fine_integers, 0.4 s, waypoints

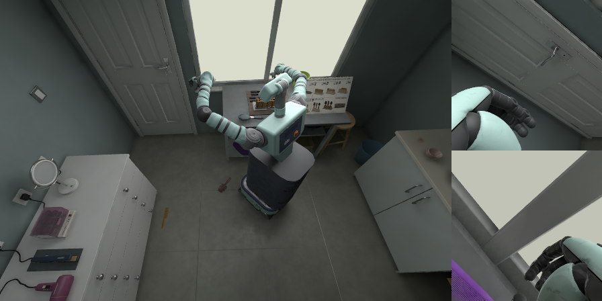R 582 -654 837, -2 -1 -100, 79 -61 -1, 10, tips 14 23 91, 15 55 91, 5 37 62. L 702 180 1130, 34 15 -93, -93 -10 -35, 30, tips 12 -18 105, 18 -61 105, 3 -61 105. Base. Camera -330 784 1996, 44 -36 -82, -68 -73 -4
58201,-65396,83667,-28167,-13902,321,968,1434,2347,9065,1463,5498,9136,525,3652,6202,70248,17965,113025,-20989,18403,-2223,3000,1236,-1824,10469,1788,-6111,10548,308,-6056,10531,0,0,0

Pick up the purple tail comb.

57999,-66751,79769,-28667,-13076,274,970,1437,2342,9066,1401,5496,9145,523,3653,6213,70240,18007,112955,-20994,18409,-2211,3032,1245,-1824,10474,1844,-6094,10619,309,-6060,10528,-4,2,4
